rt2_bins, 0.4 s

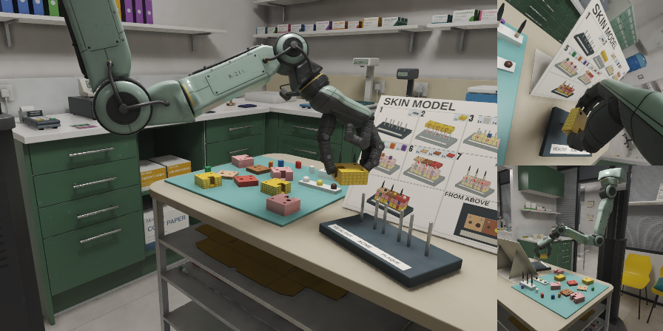R 481 -326 137, -23 -26 -94, 75 -66 0, 51, tips 20 20 149, 30 89 150, 8 89 150, -13 51 67. Base. Camera -218 -681 347, 71 65 -27, 67 -74 1

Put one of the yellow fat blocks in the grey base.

0 117 105 129 127 128 183 175 128 128 128 128 128 128 128 128 128 128 128 128 128 128 128
